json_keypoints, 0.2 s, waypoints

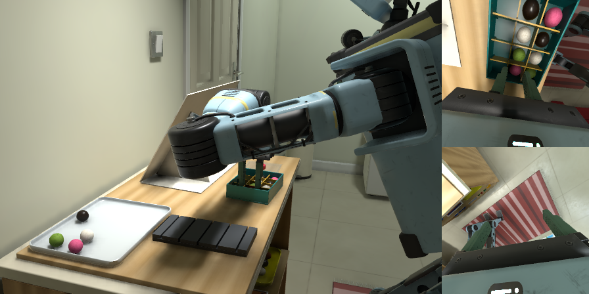R 402 -459 215, -1 -1 -100, 0 -100 1, 110. L 387 176 57, 0 -1 -100, -96 -27 1, 32. Base. Camera -160 991 423, 60 -75 -27, -78 -63 2
{"right": {"points": [402.2, -458.6, 335.4, 401.6, -394.3, 215.0, 401.5, -524.3, 215.8]}, "left": {"points": [387.8, 176.8, 176.9, 362.0, 169.1, 57.0, 412.4, 183.0, 56.7]}, "base": [0.0, 0.0, 0.000]}

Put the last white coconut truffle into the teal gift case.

{"right": {"points": [401.6, -458.8, 335.5, 401.6, -393.7, 215.5, 401.6, -523.7, 215.4]}, "left": {"points": [393.3, 194.8, 215.9, 367.6, 187.5, 96.1, 418.0, 201.2, 95.8]}, "base": [0.0, -0.3, 0.000]}
